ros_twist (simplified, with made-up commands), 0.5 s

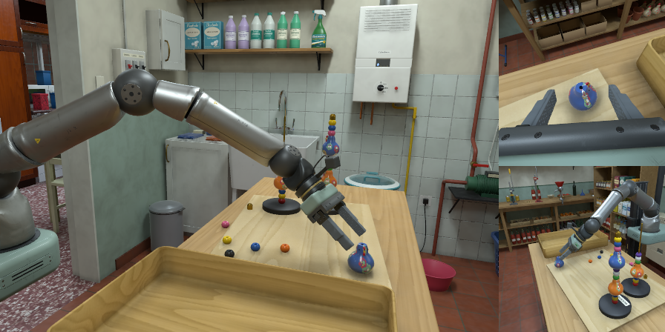R 249 -781 88, -18 -74 -65, -97 24 0, 77. Camera -515 -803 406, 92 32 -22, 33 -94 2

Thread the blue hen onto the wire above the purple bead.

twist: {linear: {x: -0.002, y: -0.015, z: -0.029}, angular: {x: 0.00, y: 0.00, z: 0.00}}
gripper: {position: 0.077}
